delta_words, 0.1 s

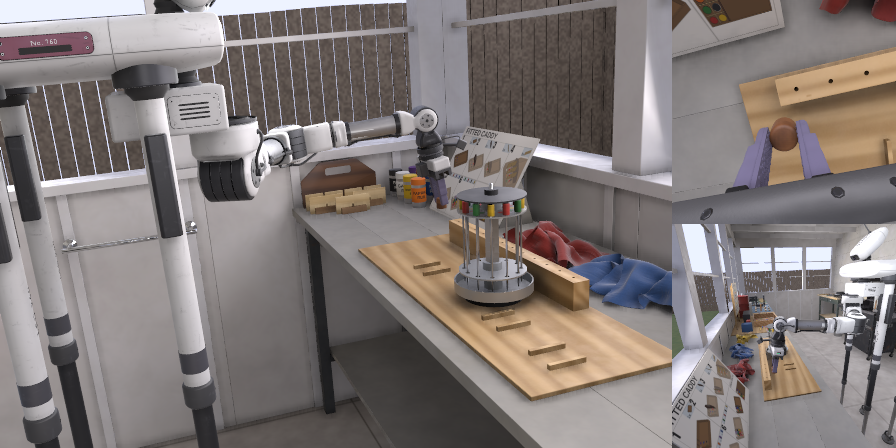R 251 403 1664, 17 98 6, 28 1 -96, 26. Base. Camera 1376, -2 26 97, 100 8 0

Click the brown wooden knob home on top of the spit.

R left 6 up 35 near 40 tipaway 0 close 10 B500500500
